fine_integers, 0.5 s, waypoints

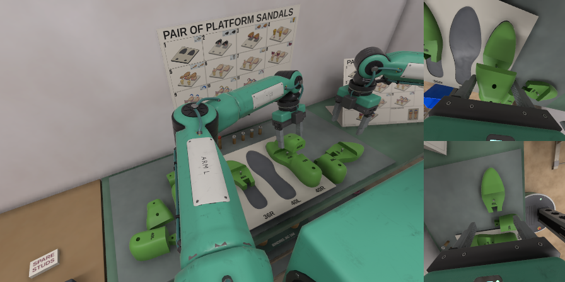R 449 -383 170, 0 0 -100, -100 0 0, 85. L 521 -212 120, -25 -3 -97, 11 -99 0, 80. Base. Camera 84 257 614, 73 -28 -62, -42 -90 -8
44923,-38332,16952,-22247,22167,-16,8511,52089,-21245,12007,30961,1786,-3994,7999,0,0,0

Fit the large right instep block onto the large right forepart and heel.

44937,-38285,16958,-22268,22151,-37,8511,52035,-21595,10896,31013,1444,-4013,7012,-42,-16,5
